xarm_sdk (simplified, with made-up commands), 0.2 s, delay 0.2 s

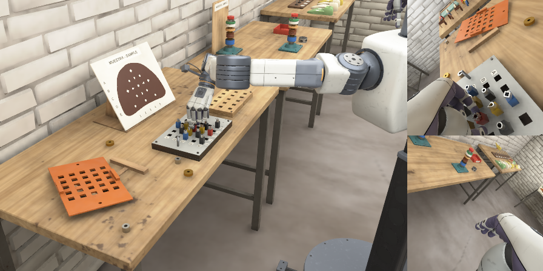R 399 -342 327, 0 0 -100, 88 -48 0, 96, tips 15 -12 123, 21 106 124, 4 106 125, -13 107 122, -28 104 102. L 418 548 51, 1 3 -100, 61 -79 -2, 11, tips 15 -26 124, 16 -61 124, 7 -44 67, -10 -42 60, -22 -40 55. Base. Camera -732 1106 726, 77 -40 -49, -46 -89 0
right.set_servo_cartesian([398.7, -341.7, 326.9, 179.9, -0.1, 61.6])
right.set_gripper_position(850)
right.move_thumb(14.9, -12.0, 123.1)
right.move_index(21.1, 105.6, 124.2)
right.move_middle(3.9, 106.3, 125.3)
right.move_ring(-12.5, 106.7, 121.6)
right.move_little(-28.1, 104.4, 102.2)
left.set_servo_cartesian([418.5, 548.4, 51.2, -178.9, -1.3, 37.4])
left.set_gripper_position(99)
left.move_thumb(14.9, -26.2, 124.4)
left.move_index(15.8, -61.0, 124.3)
left.move_middle(6.8, -43.7, 67.5)
left.move_ring(-9.9, -41.7, 59.7)
left.move_little(-22.0, -39.8, 55.1)
base.move(0.0, 0.0, 0.0)

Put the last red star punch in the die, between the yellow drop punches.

right.set_servo_cartesian([397.6, -340.4, 327.5, 179.9, -0.1, 61.6])
left.set_servo_cartesian([416.6, 551.2, 58.9, -178.9, -1.2, 37.5])
left.set_gripper_position(154)
left.move_thumb(15.1, -26.7, 124.2)
left.move_index(13.8, -75.7, 125.5)
left.move_middle(6.2, -44.0, 72.7)
left.move_ring(-9.9, -41.4, 63.8)
left.move_little(-21.4, -39.9, 57.4)
base.move(0.1, 0.1, 0.0)
